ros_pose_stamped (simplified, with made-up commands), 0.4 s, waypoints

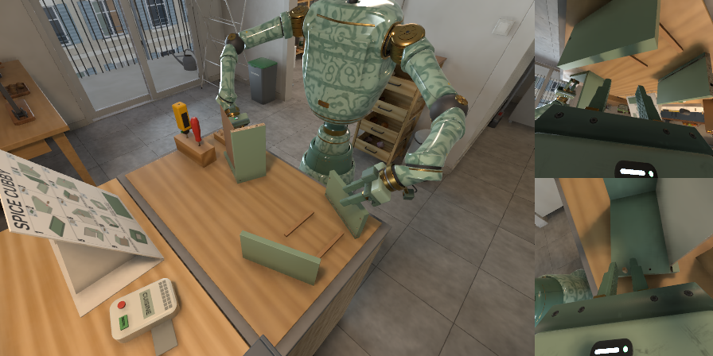R 523 -137 50, 19 68 -71, 96 -27 -1, 22. L 585 396 166, 28 -62 -73, 91 42 -1, 44. Base. Camera 1095 596 704, -51 -52 -68, -71 70 -1
right_pose: {position: {x: 0.5234, y: -0.1366, z: 0.0498}, orientation: {x: -0.739, y: -0.555, z: -0.302, w: 0.234}}
right_gripper: {position: 0.0222}
left_pose: {position: {x: 0.5846, y: 0.3964, z: 0.1664}, orientation: {x: 0.499, y: 0.784, z: -0.201, w: 0.310}}
left_gripper: {position: 0.0438}
base: {forward: 0.0000, left: 0.0000, turn_left: 0.000}

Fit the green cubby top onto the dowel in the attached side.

right_pose: {position: {x: 0.5229, y: -0.1462, z: 0.0848}, orientation: {x: -0.693, y: -0.616, z: -0.302, w: 0.222}}
right_gripper: {position: 0.0712}
left_pose: {position: {x: 0.5889, y: 0.3965, z: 0.1628}, orientation: {x: 0.498, y: 0.785, z: -0.199, w: 0.310}}
base: {forward: -0.0002, left: 0.0001, turn_left: 0.000}
